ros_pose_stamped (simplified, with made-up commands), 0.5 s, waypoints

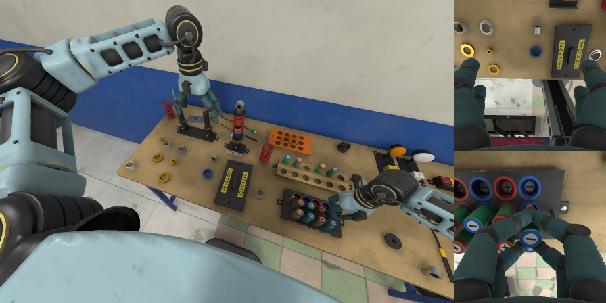R 379 -299 888, 0 0 -100, -2 -100 0, 0, tips 19 -4 131, 19 7 131, -19 6 131, -19 -5 131. L 470 238 1116, 0 0 -100, 0 -100 0, 112, tips 19 66 131, 19 -66 131, -19 -66 131, -19 66 131. Base. Camera 122 23 1448, 55 19 -81, 32 -95 0
right_pose: {position: {x: 0.3787, y: -0.2994, z: 0.8876}, orientation: {x: -1.000, y: 0.008, z: 0.001, w: 0.001}}
right_gripper: {position: 0.0000}
right_thumb: {thumb_x: 0.0191, thumb_y: -0.0037, thumb_z: 0.1305}
right_index: {index_x: 0.0186, index_y: 0.0071, index_z: 0.1309}
right_middle: {middle_x: -0.0186, middle_y: 0.0057, middle_z: 0.1309}
right_ring: {ring_x: -0.0186, ring_y: -0.0054, ring_z: 0.1310}
left_pose: {position: {x: 0.4696, y: 0.2378, z: 1.1165}, orientation: {x: -1.000, y: 0.000, z: 0.001, w: 0.000}}
left_gripper: {position: 0.1117}
left_thumb: {thumb_x: 0.0186, thumb_y: 0.0661, thumb_z: 0.1310}
left_index: {index_x: 0.0186, index_y: -0.0661, index_z: 0.1310}
left_middle: {middle_x: -0.0186, middle_y: -0.0661, middle_z: 0.1310}
left_ring: {ring_x: -0.0186, ring_y: 0.0661, ring_z: 0.1310}
base: {forward: 0.0000, left: 0.0000, turn_left: 0.000}

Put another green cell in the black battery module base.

right_pose: {position: {x: 0.3788, y: -0.2985, z: 0.8798}, orientation: {x: -1.000, y: 0.008, z: 0.001, w: 0.001}}
right_thumb: {thumb_x: 0.0189, thumb_y: 0.0057, thumb_z: 0.1259}
right_index: {index_x: 0.0186, index_y: -0.0093, index_z: 0.1222}
right_middle: {middle_x: -0.0186, middle_y: -0.0106, middle_z: 0.1221}
right_ring: {ring_x: -0.0186, ring_y: 0.0108, ring_z: 0.1223}
left_pose: {position: {x: 0.4699, y: 0.2378, z: 1.1163}, orientation: {x: -1.000, y: 0.000, z: 0.001, w: 0.000}}
base: {forward: 0.0000, left: 0.0001, turn_left: 0.000}
